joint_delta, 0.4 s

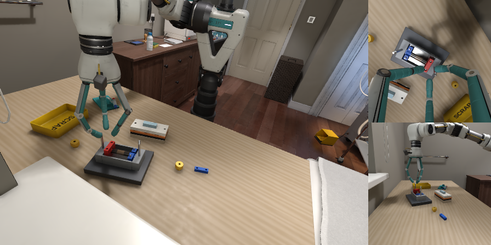R joints 119 17 -123 72 119 -74 122, 730 -120 896, 0 -1 -100, 21 -98 1, 26, tips 0 -19 199, 17 10 199, -17 10 199. Torso joints 256. Base. Camera 1042 172 1214, -80 -22 -55, -35 93 14

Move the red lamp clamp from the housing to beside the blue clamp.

R469499484507483540507501t500500500i501501500m500500500 B500500500
